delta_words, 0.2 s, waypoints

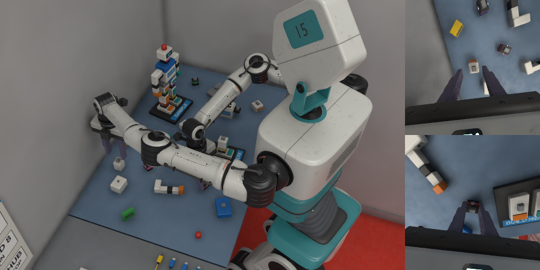R 16 1368 971, 15 98 -14, 70 0 72, 29. L -310 1306 1062, 0 100 0, 93 0 -37, 52. Base. Camera 1389, 0 75 66, 100 -1 0

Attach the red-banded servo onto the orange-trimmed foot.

R up 14 away 1 cw 2 close 29 L right 0 B500500500
